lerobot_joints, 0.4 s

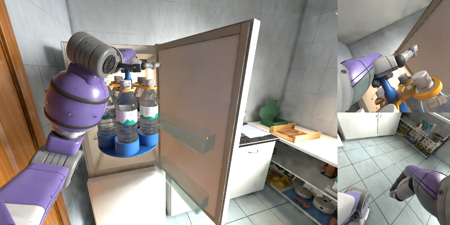R joints -22 27 -25 76 -19 -15 74, 117 -226 605, -14 24 -96, 95 -25 -20, 0, tips 14 40 124, 18 51 125, 7 44 68, -10 41 60. L joints 69 54 -5 120 20 -94 27, 458 427 1463, 67 37 -64, -58 -28 -77, 5, tips 107 -50 64, 19 -33 71, 4 -106 125, -9 -27 62. Torso joints 540. Base. Head 32 17. Camera 84 51 1480, 81 50 -30, 52 -85 0
{"right_j1.pos": -21.6, "right_j2.pos": 26.9, "right_j3.pos": -25.4, "right_j4.pos": 76.1, "right_j5.pos": -19.4, "right_j6.pos": -15.4, "right_j7.pos": 74.3, "right_grip.pos": 0, "right_thumb_x.pos": 14.0, "right_thumb_y.pos": 39.9, "right_thumb_z.pos": 123.7, "right_index_x.pos": 17.9, "right_index_y.pos": 51.1, "right_index_z.pos": 125.4, "right_middle_x.pos": 6.6, "right_middle_y.pos": 44.1, "right_middle_z.pos": 68.3, "right_ring_x.pos": -9.8, "right_ring_y.pos": 41.2, "right_ring_z.pos": 60.3, "left_j1.pos": 69.2, "left_j2.pos": 54.0, "left_j3.pos": -4.5, "left_j4.pos": 119.8, "left_j5.pos": 20.3, "left_j6.pos": -94.3, "left_j7.pos": 27.5, "left_grip.pos": 5, "left_thumb_x.pos": 107.5, "left_thumb_y.pos": -49.9, "left_thumb_z.pos": 64.5, "left_index_x.pos": 19.2, "left_index_y.pos": -32.8, "left_index_z.pos": 71.5, "left_middle_x.pos": 4.2, "left_middle_y.pos": -106.3, "left_middle_z.pos": 125.3, "left_ring_x.pos": -8.5, "left_ring_y.pos": -27.0, "left_ring_z.pos": 62.5, "t1.pos": 540.2, "forward.pos": 0.0, "left.pos": 0.0, "turn_left.pos": 0.0, "pan.pos": 31.5, "tilt.pos": 17.1}

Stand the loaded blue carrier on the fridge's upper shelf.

{"right_j1.pos": -21.7, "right_j2.pos": 26.9, "right_j3.pos": -25.3, "right_j4.pos": 75.5, "right_j5.pos": -19.4, "right_j6.pos": -14.8, "right_j7.pos": 74.4, "right_grip.pos": 0, "right_thumb_x.pos": 15.4, "right_thumb_y.pos": 42.1, "right_thumb_z.pos": 122.9, "right_index_x.pos": 17.5, "right_index_y.pos": 47.9, "right_index_z.pos": 124.3, "right_middle_x.pos": 6.6, "right_middle_y.pos": 44.1, "right_middle_z.pos": 68.4, "right_ring_x.pos": -9.9, "right_ring_y.pos": 41.2, "right_ring_z.pos": 60.4, "left_j1.pos": 73.7, "left_j2.pos": 53.5, "left_j3.pos": -7.1, "left_j4.pos": 118.2, "left_j5.pos": 21.7, "left_j6.pos": -97.8, "left_j7.pos": 25.8, "left_grip.pos": 6, "left_thumb_x.pos": 108.0, "left_thumb_y.pos": -50.3, "left_thumb_z.pos": 64.0, "left_index_x.pos": 18.5, "left_index_y.pos": -35.3, "left_index_z.pos": 70.5, "left_middle_x.pos": 4.3, "left_middle_y.pos": -105.4, "left_middle_z.pos": 125.1, "left_ring_x.pos": -8.2, "left_ring_y.pos": -29.8, "left_ring_z.pos": 57.8, "t1.pos": 541.5, "forward.pos": 11.7, "left.pos": 13.1, "turn_left.pos": 0.5, "pan.pos": 31.5, "tilt.pos": 17.1}
